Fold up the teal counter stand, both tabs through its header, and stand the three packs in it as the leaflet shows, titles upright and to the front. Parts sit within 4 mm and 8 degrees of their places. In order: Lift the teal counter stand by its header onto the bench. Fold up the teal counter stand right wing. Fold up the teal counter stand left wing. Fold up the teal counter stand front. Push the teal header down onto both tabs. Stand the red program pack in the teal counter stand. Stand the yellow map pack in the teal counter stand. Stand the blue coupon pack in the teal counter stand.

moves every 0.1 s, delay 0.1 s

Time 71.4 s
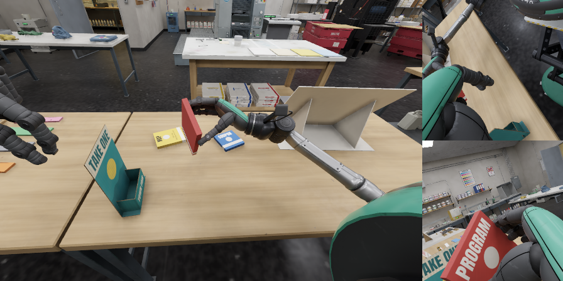C541 R489560337409524468460456580094t515493625i521602625m504602626r488596622l472596606e602579276 L434537287495600501400495501096t516513623i523396625m506394625r490460566l478461560e380541236

R466498491483507507500
R464502489485506506500
R464504487486506505500
R463507485485506504500e493468537
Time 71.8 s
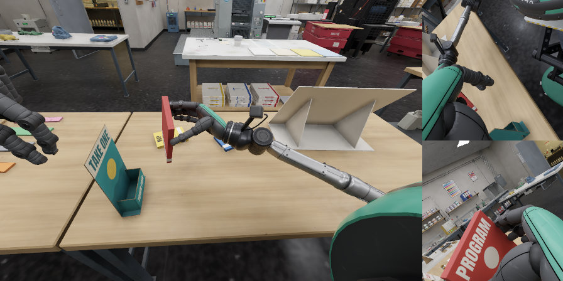C541 R475560334404508472471473592094t515493625i521602625m504602626r488596622l472596606e601575283 L434537287495600501400495501096t516513623i523396625m506394625r490460566l478461560e380541236

R462511484485507503500e484476537
R458516481485507501500e472494532
R455520477486506500500
R462517478489504499500
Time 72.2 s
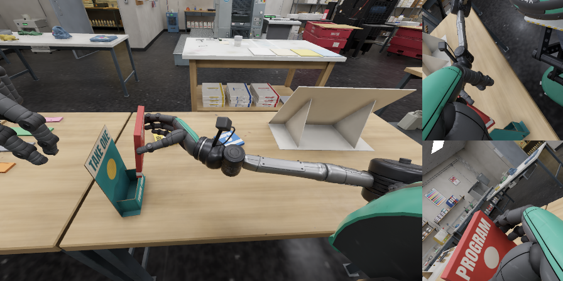C541 R456565326402498482482495598094t515493625i521602625m504602626r488596622l472596606e591569299 L434537287495600501400495501096t516513623i523396625m506394625r490460566l478461560e380541236

R479509487494502499500
hold
R501499499
hold
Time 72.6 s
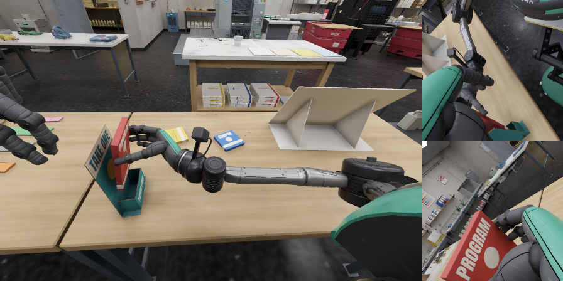C541 R451568323401498483483500599094t515493625i521602625m504602626r488596622l472596606e586572301 L434537287495600501400495501096t516513623i523396625m506394625r490460566l478461560e380541236

hold
hold
hold
hold
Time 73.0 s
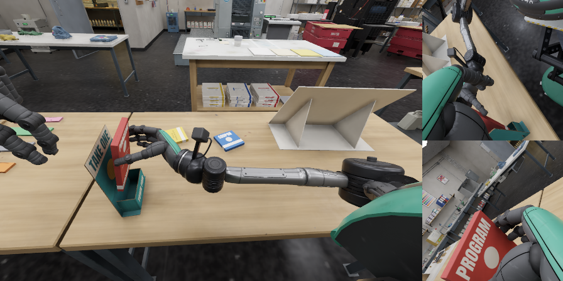C541 R451568323401498483483500599094t515493625i521602625m504602626r488596622l472596606e586572301 L434537287495600501400495501096t516513623i523396625m506394625r490460566l478461560e380541236

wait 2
R496501500500500497500t501534502i499479503m499487500r501498500
R491503500500500494500
R489504499500499493500
R489504498501499493500
